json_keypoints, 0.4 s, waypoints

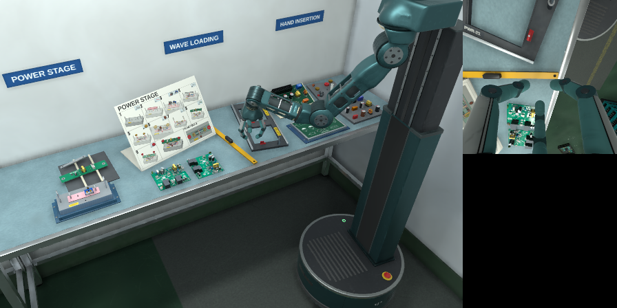R 463 -286 125, 1 0 -100, 22 97 0, 41, tips 0 -28 152, 25 14 153, -25 14 153. Base. Camera 1023 1019 1145, -26 -74 -62, -94 34 -1
{"arm": {"points": [462.6, -286.4, 244.6, 456.6, -315.7, 124.6, 470.1, -256.7, 124.7], "thumb": [0.0, -28.4, 152.3], "index": [24.9, 14.4, 152.7], "middle": [-24.7, 14.3, 152.7]}, "base": [0.0, 0.0, 0.000]}

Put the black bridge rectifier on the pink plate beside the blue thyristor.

{"arm": {"points": [463.6, -286.2, 243.8, 457.5, -315.4, 123.7, 470.9, -256.8, 123.9], "thumb": [0.0, -28.1, 151.9], "index": [24.8, 14.3, 152.8], "middle": [-24.6, 14.2, 152.8]}, "base": [-95.4, 0.0, 0.000]}
